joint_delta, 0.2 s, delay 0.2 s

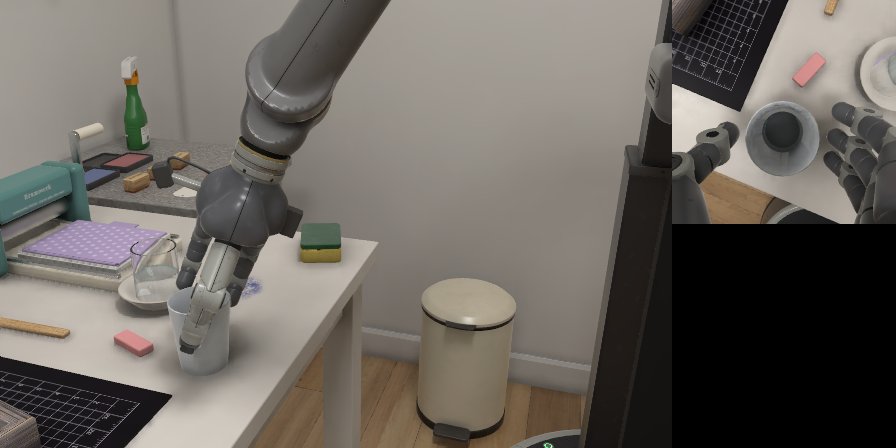R joints 44 55 -17 94 -141 -14 -102, 419 -587 76, 14 -37 -92, -94 -34 -1, 95, tips 0 -60 176, 30 58 178, 0 58 178, -30 59 178. Torso joints 819. Camera 1012 -217 448, -88 -30 -37, -33 95 0

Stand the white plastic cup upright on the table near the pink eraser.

R456422443535501431537499t500500500i500500500m500500500r500500500
